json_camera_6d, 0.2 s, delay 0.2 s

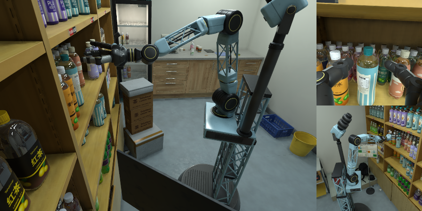R -315 -219 784, -98 8 -19, -20 -51 83, 65, tips 0 -46 176, 30 124 157, 0 43 178, -30 124 157. Base. Camera 1832, 3 -85 -52
{"arm": {"position": [-0.315, -0.219, 0.784], "rotation": [0.028, -0.854, -0.520, -0.200, -0.514, 0.834], "gripper": 0.065, "thumb": [0.000, -0.046, 0.176], "index": [0.030, 0.124, 0.157], "middle": [0.000, 0.043, 0.178], "ring": [-0.030, 0.124, 0.157]}, "base": [0.000, 0.000, 0.000]}

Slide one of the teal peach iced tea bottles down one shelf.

{"arm": {"position": [-0.319, -0.219, 0.782], "rotation": [0.033, -0.853, -0.520, -0.207, -0.515, 0.832], "gripper": 0.065, "thumb": [0.000, -0.046, 0.176], "index": [0.030, 0.125, 0.157], "middle": [0.000, 0.043, 0.178], "ring": [-0.030, 0.124, 0.157]}, "base": [0.000, 0.000, 0.000]}
